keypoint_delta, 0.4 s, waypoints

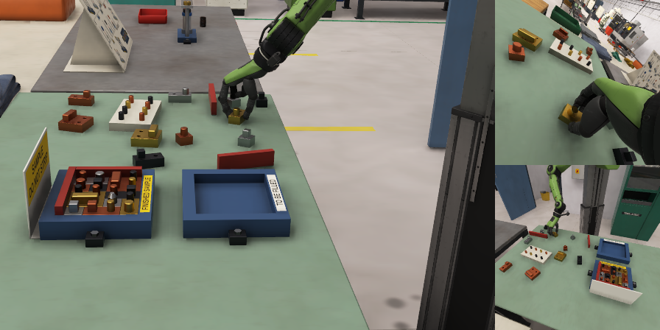R -4 538 1584, 0 100 0, -95 0 31, 24, tips 15 26 124, 23 65 125, 6 65 125, -10 41 60. Base. Camera 558, 1 39 92, 100 -4 0

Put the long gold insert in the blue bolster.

R501475501484500506511500495t502527490i499487496m500487495r500501497
